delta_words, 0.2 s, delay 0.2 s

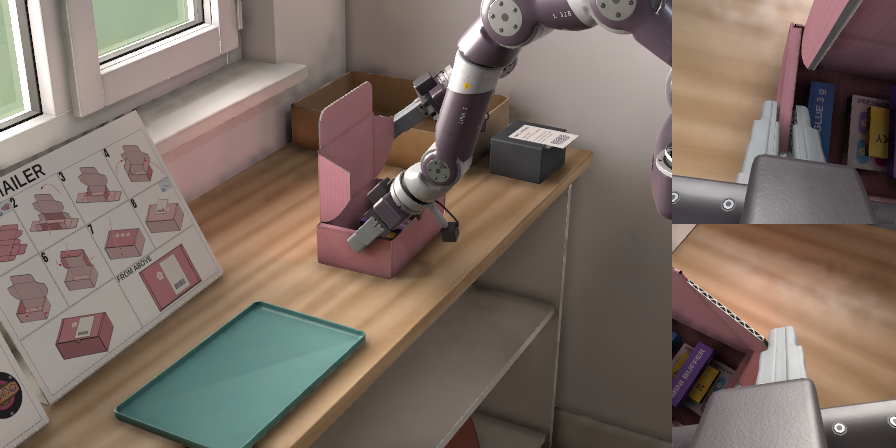R 87 730 1900, -82 57 -8, -9 0 100, 0. L 24 817 1630, -58 75 33, 49 0 87, 13. Base. Camera 877, -1 44 90, 100 2 0

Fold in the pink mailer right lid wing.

R right 16 down 1 near 36 cw 3 L right 0 tipaway 0 close 13 B500500500
